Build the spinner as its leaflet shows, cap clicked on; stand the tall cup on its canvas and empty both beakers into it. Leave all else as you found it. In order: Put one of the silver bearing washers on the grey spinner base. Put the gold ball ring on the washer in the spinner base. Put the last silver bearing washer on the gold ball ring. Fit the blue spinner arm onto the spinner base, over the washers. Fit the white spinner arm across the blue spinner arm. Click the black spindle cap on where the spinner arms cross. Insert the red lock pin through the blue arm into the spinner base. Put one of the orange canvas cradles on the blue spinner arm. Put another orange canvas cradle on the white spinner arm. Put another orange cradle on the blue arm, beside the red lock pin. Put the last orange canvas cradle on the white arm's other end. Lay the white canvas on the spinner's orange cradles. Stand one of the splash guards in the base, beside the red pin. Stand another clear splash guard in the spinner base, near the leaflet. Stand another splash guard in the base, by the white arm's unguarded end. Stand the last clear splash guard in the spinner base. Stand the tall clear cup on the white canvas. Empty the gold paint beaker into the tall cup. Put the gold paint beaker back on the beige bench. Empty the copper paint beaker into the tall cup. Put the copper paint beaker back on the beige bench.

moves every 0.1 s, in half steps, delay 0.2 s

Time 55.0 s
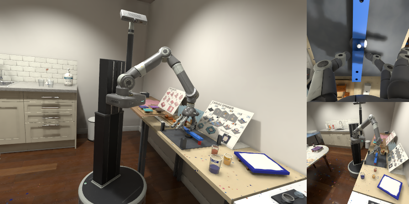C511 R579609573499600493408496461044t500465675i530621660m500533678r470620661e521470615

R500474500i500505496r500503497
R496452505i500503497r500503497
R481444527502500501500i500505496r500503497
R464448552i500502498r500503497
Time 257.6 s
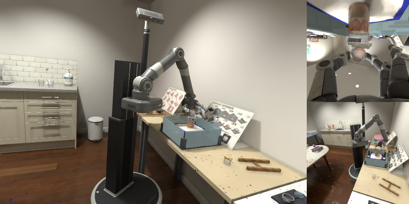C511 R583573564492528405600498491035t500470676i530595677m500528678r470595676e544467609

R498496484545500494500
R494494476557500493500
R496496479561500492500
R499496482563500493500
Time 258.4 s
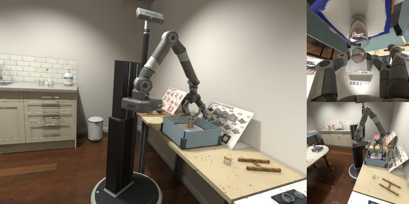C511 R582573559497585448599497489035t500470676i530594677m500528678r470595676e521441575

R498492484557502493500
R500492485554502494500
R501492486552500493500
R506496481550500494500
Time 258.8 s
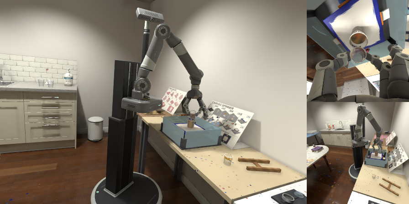C511 R582571556502600492599497488035t500470676i530594677m500528678r470595676e508436564

R513500467547498495500
R520504456545496496500
R529510443546492497500
R540516428547490495500
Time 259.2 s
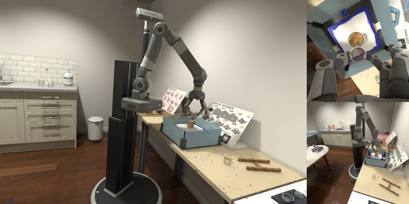C511 R584571551505598521599497489035t500470676i530594677m500528678r470595676e511437556

R546520417546490497500
R546520417544490498500
R545520421541490499500
R545520421537490500500
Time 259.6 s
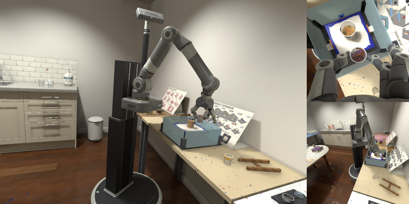C511 R594574535504585552600498496035t500470676i530594677m500528678r470595676e528449536

R549522414528488500500
R554524408521488502500
R556528408513488501500
R553536416504488500500
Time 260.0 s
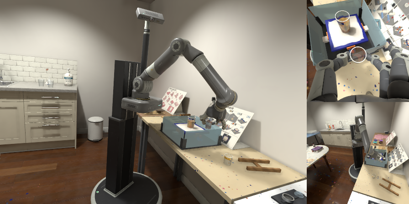C511 R604578516498572569600499505035t500470676i530594677m500528678r470595676e541470515

R536556443500492500500
R517578473500496500500
R506588491
R503588499e523552492
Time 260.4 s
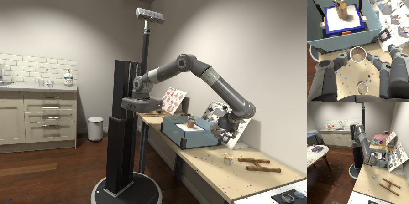C511 R612589503493570571599498512035t500470676i530594677m500528678r470595676e549490505

R499582502
R499574502
R500554500
R500532500
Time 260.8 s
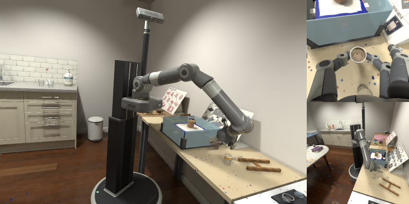C511 R613607503493570571599498512035t500470676i530594677m500528678r470595676e553502503

R499522502
R499516502
R500510500
Rt500511497m500484496r500499500
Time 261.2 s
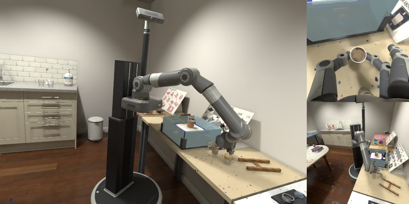C511 R613613503493570571599498511035t500470676i530594677m500528678r470595676e554505502

Rt500504499m500494499r500499500
Rt500499500m500501500r500501500
Rt500498500m500502500r500501500
Rt500496500m500502499
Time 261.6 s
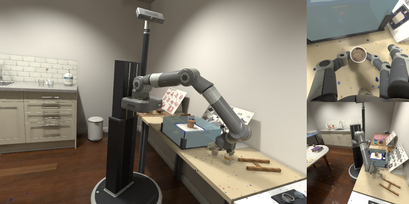C511 R613613503493571571599498511038t500469676i530594677m500530679r470595676e554506502

Rt500495500m500503499
Rt500491500i500515492m500508500r500514492
Rt500493500i500517491m500507500r500520488
Ri500517490r500522486
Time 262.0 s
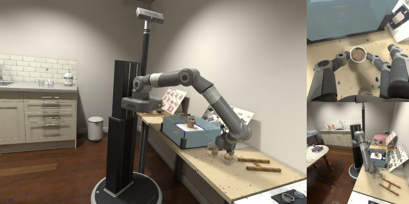C511 R613613503493571571599498511049t500463676i530601673m500535678r470602673e554506502

Ri500515490r500516489
Ri500512491r500510492
Ri500511491r500506495
hold
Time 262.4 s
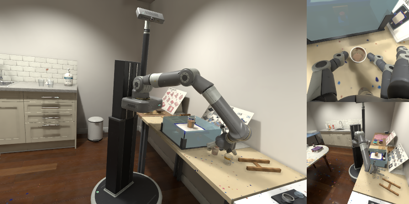C511 R613613503493571571599498511056t500460676i530618663m500538678r470621660e554506502

Rr500502498
Ri500503497
hold
Rr500501499
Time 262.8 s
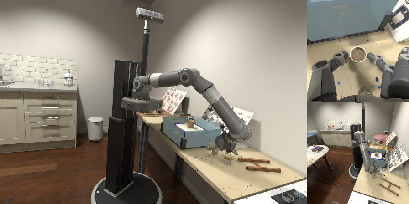C511 R613613503493571571599498511056t500460676i530622659m500538678r470624658e554506502

hold
hold
hold
hold
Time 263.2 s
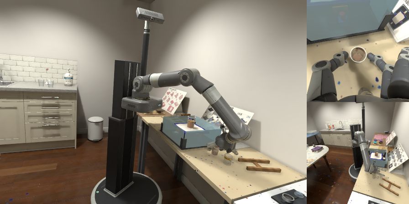C511 R613613503493571571599498511056t500460676i530622659m500538678r470624657e554506502

hold
hold
hold
hold
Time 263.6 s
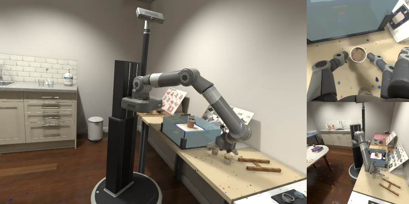C511 R613613503493571571599498511056t500460676i530622659m500538678r470624657e554506502

R500476500
R499452497t500495500m500504500
R500436489t500490500m500510500
R502430479
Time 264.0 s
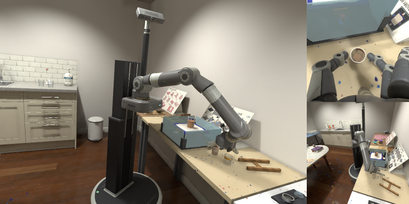C511 R613608503493571570599498511057t500459676i530622659m500539678r470624657e553502502

R504426469t500493500
R504426467
R504424467
R502428468
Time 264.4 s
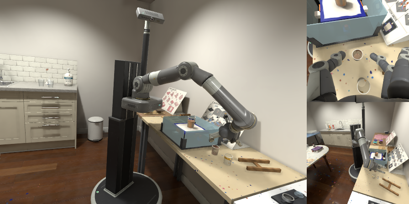C511 R613592497494571570599498511074t500450676i530622659m500548678r470624657e550496502

R502440473
R501456481
R502478490
hold
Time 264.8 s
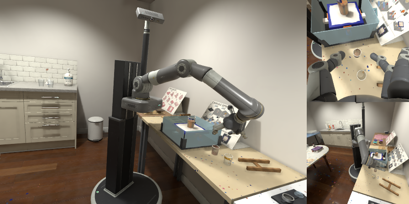C511 R614578491494571570599498511075t500450676i530622659m500548678r470624657e548493502

hold
hold
hold
hold
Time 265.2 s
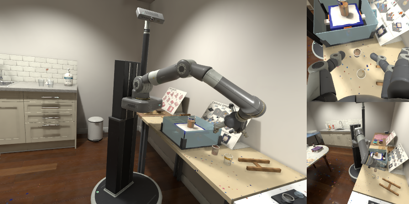C511 R614578491493571570599498511075t500450676i530622659m500548678r470624657e548494501

hold
hold
hold
hold
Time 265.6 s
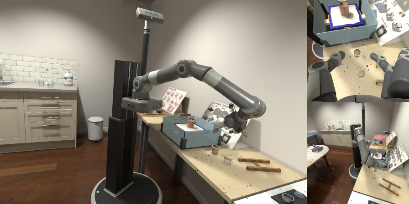C511 R614578491493571571599498511075t500450676i530622659m500548678r470624657e548494501

hold
hold
hold
hold
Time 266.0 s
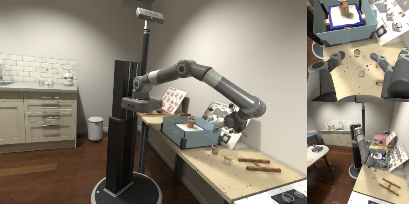C511 R614578491493571571599498511075t500450676i530622659m500548678r470624657e548494501

hold
hold
hold
hold
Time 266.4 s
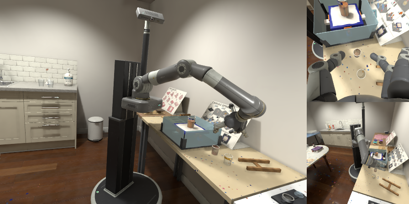C511 R614578491493571571599498511075t500450676i530622659m500548678r470624657e548494501

hold
hold
hold
hold
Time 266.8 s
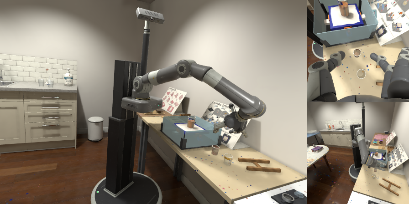C511 R614578491493571571599498511075t500450676i530622659m500548678r470624657e548494501

hold
hold
hold
hold
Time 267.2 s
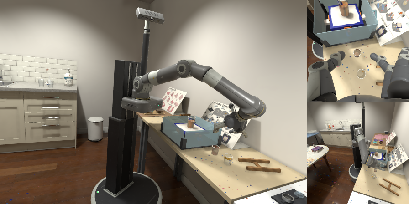C511 R614578491493571571599498511075t500450676i530622659m500548678r470624657e548494501

hold
hold
hold
hold
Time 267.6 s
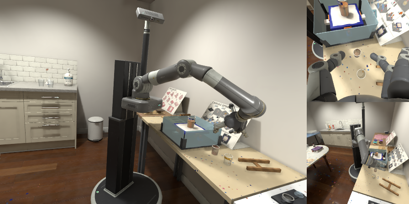C511 R614578491493571571599498511075t500450676i530622659m500548678r470624657e548494501

hold
hold
hold
hold
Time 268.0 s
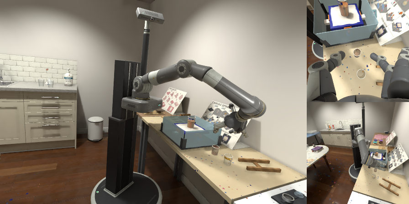C511 R614578491493571571599498511075t500450676i530622659m500548678r470624657e548494501

hold
hold
hold
hold
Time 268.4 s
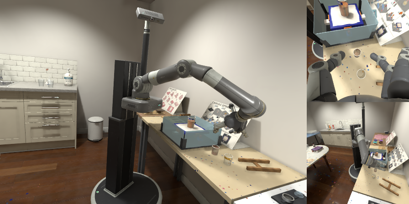C511 R614578491493571571599498511075t500450676i530622659m500548678r470624657e548494501

hold
hold
hold
hold
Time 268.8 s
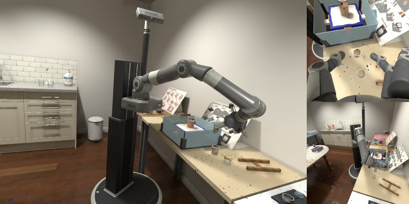C511 R614578491493571571599498511075t500450676i530622659m500548678r470624657e548494501

hold
hold
hold
hold
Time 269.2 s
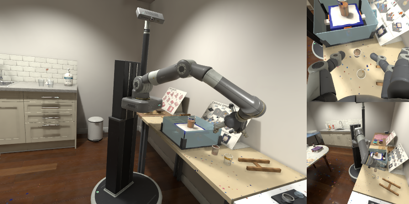C511 R614578491493571571599498511075t500450676i530622659m500548678r470624657e548494501

hold
hold
hold
hold
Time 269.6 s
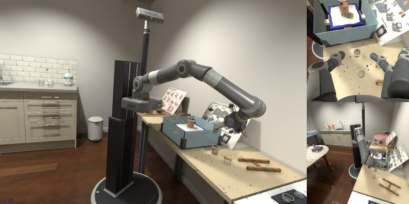C511 R614578491493571571599498511075t500450676i530622659m500548678r470624657e548494501

hold
hold
hold
hold
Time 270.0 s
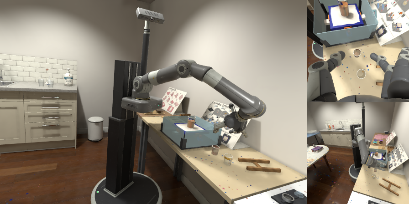C511 R614578491493571571599498511075t500450676i530622659m500548678r470624657e548494501

hold
hold
hold
hold
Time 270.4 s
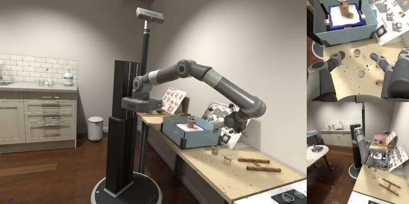C511 R614578491493571571599498511075t500450676i530622659m500548678r470624657e548494501

hold
hold
hold
hold
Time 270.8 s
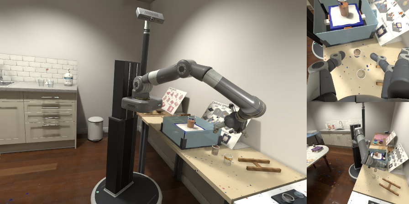C511 R614578491493571571599498511075t500450676i530622659m500548678r470624657e548494501

hold
hold
hold
hold
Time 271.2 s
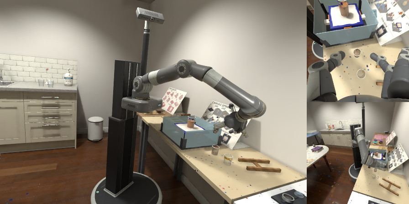C511 R614578491493571571599498511075t500450676i530622659m500548678r470624657e548494501

hold
hold
hold
hold
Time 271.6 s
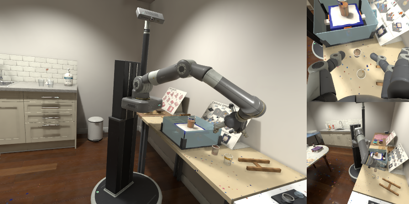C511 R614578491493571571599498511075t500450676i530622659m500548678r470624657e548494501

hold
hold
hold
hold
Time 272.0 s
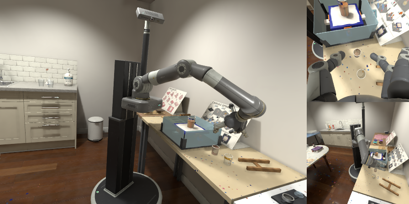C511 R614578491493571571599498511075t500450676i530622659m500548678r470624657e548494501

hold
hold
hold
hold
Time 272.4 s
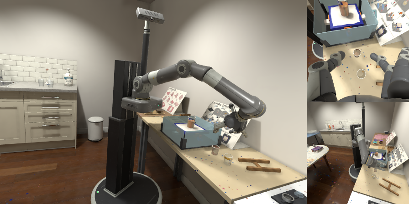C511 R614578491493571571599498511075t500450676i530622659m500548678r470624657e548494501

hold
hold
hold
hold
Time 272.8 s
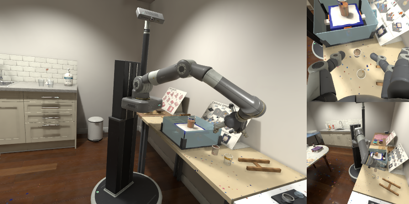C511 R614578491493571571599498511075t500450676i530622659m500548678r470624657e548494501

hold
hold
hold
hold
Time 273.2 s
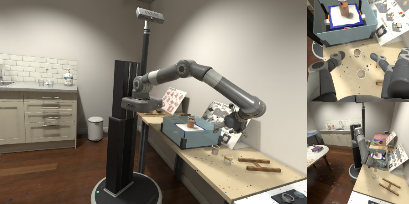C511 R614578491493571571599498511075t500450676i530622659m500548678r470624657e548494501

done
